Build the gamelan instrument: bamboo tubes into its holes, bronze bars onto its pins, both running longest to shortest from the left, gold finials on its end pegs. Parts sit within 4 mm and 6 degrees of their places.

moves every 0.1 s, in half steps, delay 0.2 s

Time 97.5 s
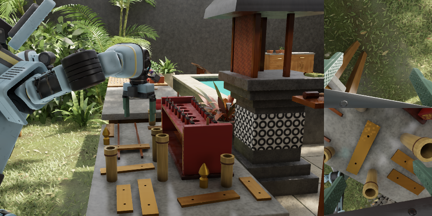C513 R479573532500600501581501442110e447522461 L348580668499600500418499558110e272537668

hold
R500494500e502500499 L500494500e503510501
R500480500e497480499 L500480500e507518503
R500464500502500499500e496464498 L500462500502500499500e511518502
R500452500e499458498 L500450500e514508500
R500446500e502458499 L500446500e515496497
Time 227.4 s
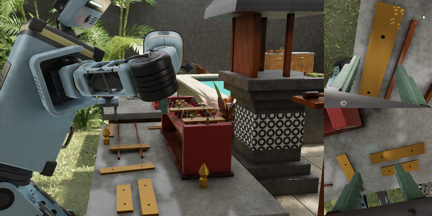C513 R501560504500600500514500401054e495522428 L423615684500600500599500514058e352532674

L502508492
L503518483
L504530471
L504540463
L504542471
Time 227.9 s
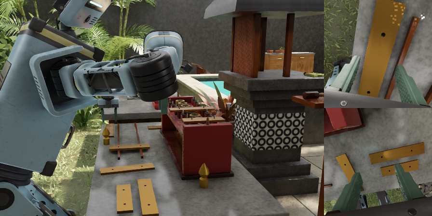C513 R501560504500600500514500401054e495522429 L424617682500600500599500514058e353532675

L503540483
L501532494e517502503
L500520500
L500508500
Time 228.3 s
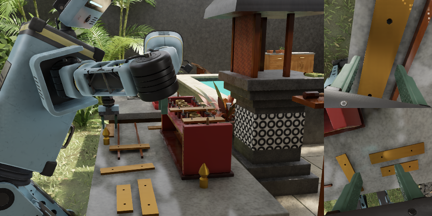C513 R501560504500600500514500401054e495522429 L425625676500600500599500514058e357534675

hold
hold
L499506498498500501460
L499504498500500500460
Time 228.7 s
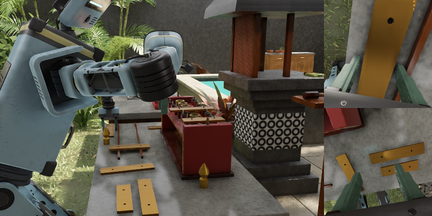C513 R501560504500600500514500401054e495522429 L425628676500600500599500514058e358534676

L499504498499500498460
L500504500499500498490
L500502500499500498490
L500490500499500498490
L500472500
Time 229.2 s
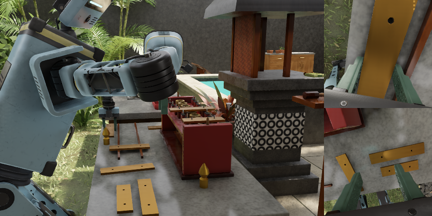C513 R501560504500600500514500401054e495522429 L425628676499600500599501514048e359534676

L508446497499502498500
L515430490502506499500
L536420475502514499500
L554420462500522500500
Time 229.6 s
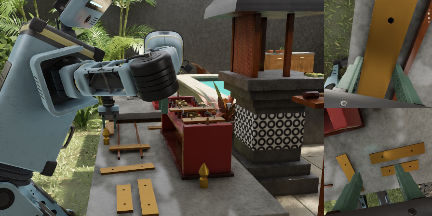C513 R501560505500600500514500401054e495522429 L425623676500600499599500513048e356533675

L566424455500526500500e556474507
L569430452500526500500
L569430452500528500500
L566430452500528500500
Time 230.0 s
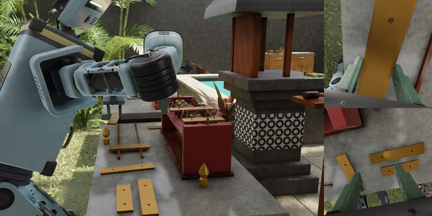C513 R501560504500600500514500401054e495522429 L433609670500600500600500501048e362529676

L566428452502528499500
L568428451502528499500
L568430451500526500500e574464488
L568432451500526500500e572464484
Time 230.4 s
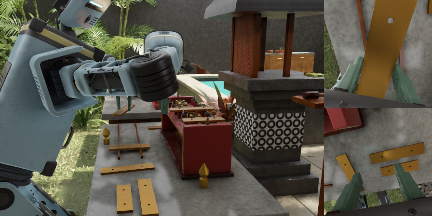C513 R501560504500600500514500401054e495522429 L448595660499600500598500480048e377524676

L571432451501528497500e573468479
L571438448499530498500e577472474
L573446444500530500500e578472468
L577456442502532499500e585478461
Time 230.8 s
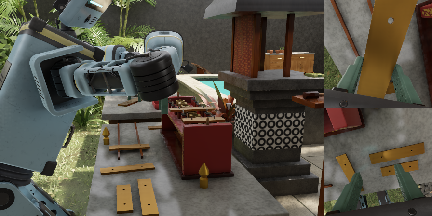C513 R501560504500600500514500401054e495522429 L465579647500600500590500457048e393517673

L581466442502534499500e586486455
L583474440499534498500e582490450
L583486438499532498500e585498444
L583492438502532499500e580500437
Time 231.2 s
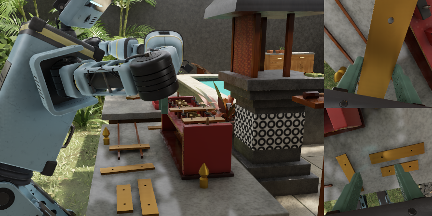C513 R501560504500600500514500401054e495522429 L482570635500600500577500436048e411512664

L579494443502532499500e575500433
L571496448502530499500e565502436
L553494461501522497500e545504449
L533494477499514498500e529506468
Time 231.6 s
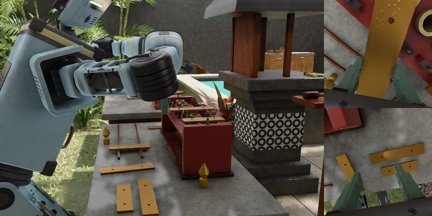C513 R501560504500600500514500401054e495522429 L501569622499600500558500419048e429513650

Re499494498 L514494493e513504486
Le502498496
hold
hold
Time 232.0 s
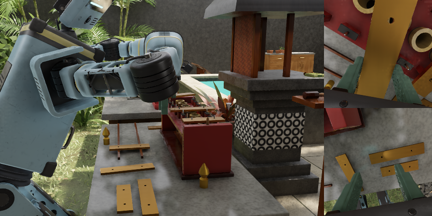C513 R501560504500600500514500401054e495522429 L509569615499600499548500412048e437514642

L500496500
L500494500
B500501499
B501503498
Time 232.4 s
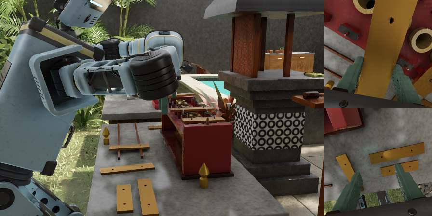C513 R501560504500600500514500401054e495521428 L509569616500600499548500412048e437514642

B502507496
B502511493
B503515491
B504519489
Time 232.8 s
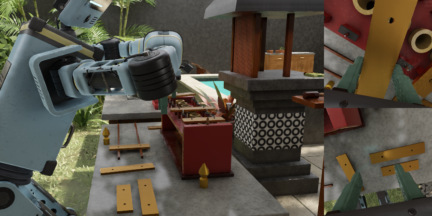C513 R501560505500600500513500401054e494521429 L509569616500600500548500412048e437514643

B505522487
B506524485
B507527483
B507530481
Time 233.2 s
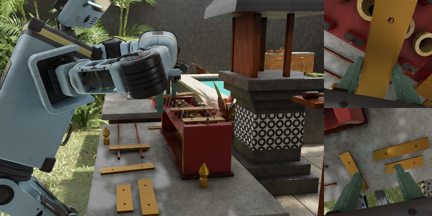C513 R497560509500600500510500401054e488521433 L510569620500600500545500410048e439514649

B507532480
B508534479
B509536478
B509537478
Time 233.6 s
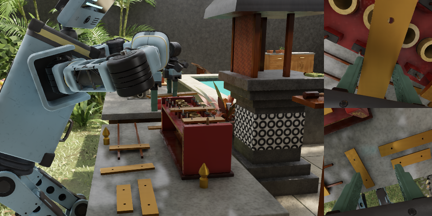C513 R493560516500600500505500400054e479521441 L511569626500600499539500408048e442514659

B509537477
B509537477
B509538476
B509538477
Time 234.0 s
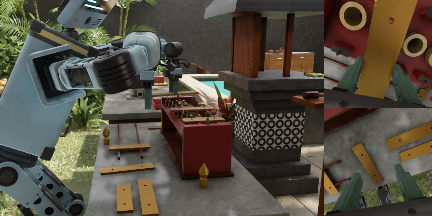C513 R487560525500600500498500400054e469521451 L513569633500600499533500406048e446514671

B509537477
B509536478
B509534479
B508532480
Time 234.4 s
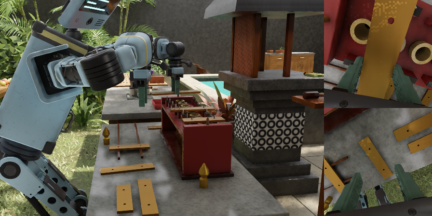C513 R482560534500600500491500400054e458521462 L516569641500600499526500404048e452514683

B507531481
B506529482
B506525484
B505522486
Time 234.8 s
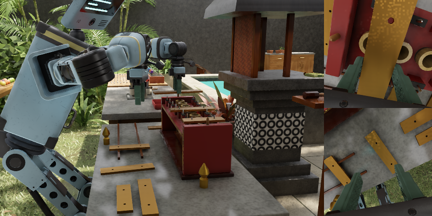C513 R479560543500600500484500401054e450521472 L519569647500600500520500402048e458514693

B505519488
B504516490
B503512493
B502509495
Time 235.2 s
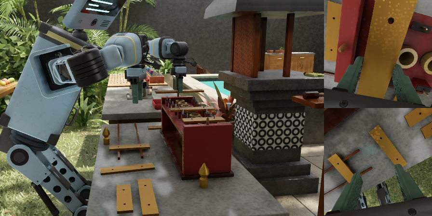C513 R477560549500600500480500402054e445521479 L521569651500600499516500401048e462514700

B501505497
hold
hold
L498504494
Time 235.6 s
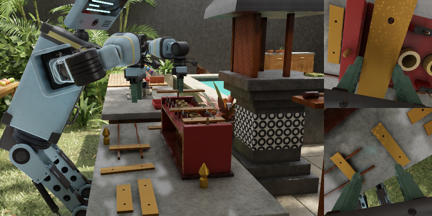C513 R476560551500600500478500402054e443521482 L522569653500600499514499401048e464514703

L499516491502500499500
L498520494
L499514496
L499512498
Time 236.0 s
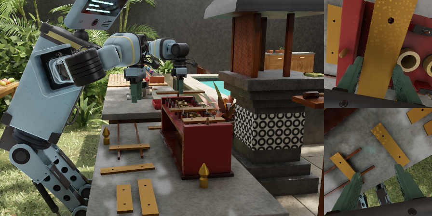C513 R476560551500600500478500402054e443521482 L522571651500600500514500401048e465515702

L497514499
L498516501
L500514500
L500506500
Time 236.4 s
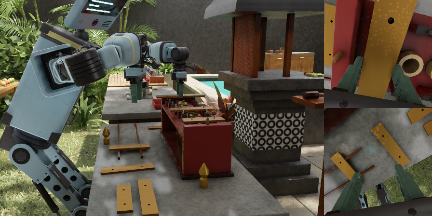C513 R476560551500600500478500402054e443521482 L522576651500600500514500401048e465518702

hold
hold
L500500500500500500510
L500500500500500500506
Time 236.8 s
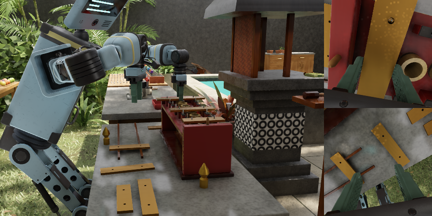C513 R476560551500600500478500402054e443521482 L522578651500600500514500401048e465519702

hold
hold
R501500497500502500500 L498494501
R501498494500504500500 L498478501
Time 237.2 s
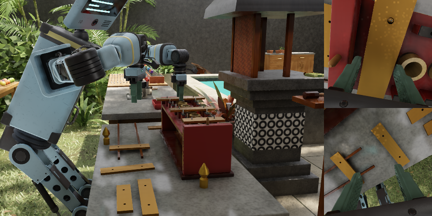C513 R476560551500600500478500402054e443521482 L522578651500600500514500401054e465519702

R503504483500510500500 L498462501
R506518469500518500500 L495452503e492468506
R506534457500524500500 L477454516
R510544447500530500500 L452466536
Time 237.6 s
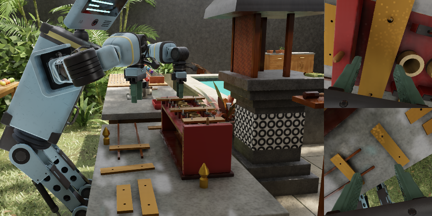C513 R476560549500600500475500403054e442522481 L522574651500600500514500401054e465517702

R512550443500534500504 L432480552
R511552442500536500500 L420486560
R510552440499536498500 L415488564e448486587
R511552439499536498500 L415488564e441488584
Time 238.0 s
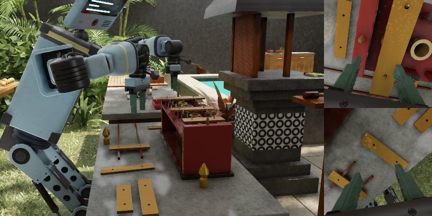C513 R478568540500600500457500410054e432526477 L515567656500600500514500401054e460512714

R512552440500534500500 L415490564e436492580
R511554442500534500500 L413490565
R511552442500536500500 L413488565
R511554439500536500500 L413490565
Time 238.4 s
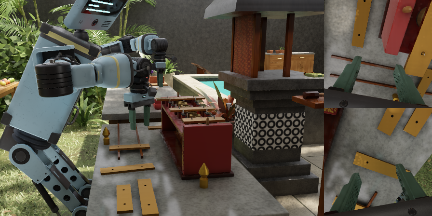C513 R480582524500600500432500427058e422529474 L494564672501600500514500401054e447509733

R511552439499536498500 L415488564
R512554440499536498500 L415490564
R512554440500534500500 L415490564e407510552
R511554439500534500500 L416490565
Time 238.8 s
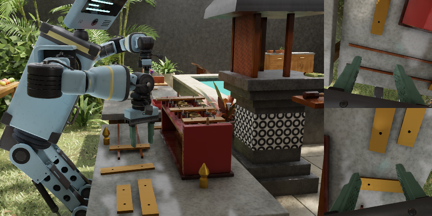C513 R483594511500600500414500448058e416530473 L476561686501600500514500401054e430511748

R511552442500534500500 L425490557
R510550447500532500500 L440494544
R509546457500526500500 L462504529
R506538474499516498500 L483512514
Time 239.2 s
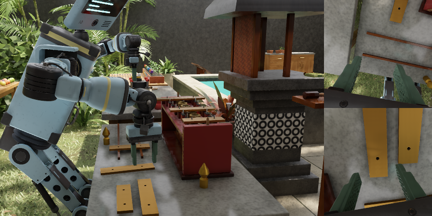C513 R485606498500600500404500473058e414531472 L458559699501600500514500401054e410515758

R504524488499508498500 L496512505
R501510494
hold
hold
